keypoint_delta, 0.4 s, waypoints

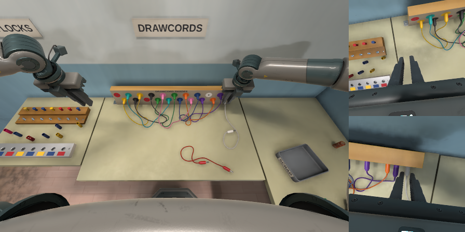R 283 590 494, 0 98 20, 100 0 -1, 17. L -367 459 374, 0 98 20, 100 0 0, 17. Base. Head 0 56. Camera 665, 0 83 56, 100 0 0

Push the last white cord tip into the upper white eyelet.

R489471432521500516526500469 L502499498497501501497500501 B500500500
